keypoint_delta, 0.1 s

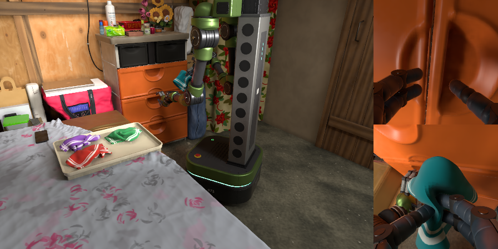R 1 485 2019, -72 68 16, 48 31 82, 2, tips 0 -9 143, 12 8 148, -12 11 146. L -233 662 2005, -53 0 85, 0 100 0, 33, tips 0 26 145, 12 -24 146, -12 -24 146. Base. Camera 1192, 0 41 91, 100 0 0

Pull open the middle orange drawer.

R500500500502501503498498496t500523486i500476487m500481490 L489500517501493501500507501t500494499i500505499m500505499 B500500500
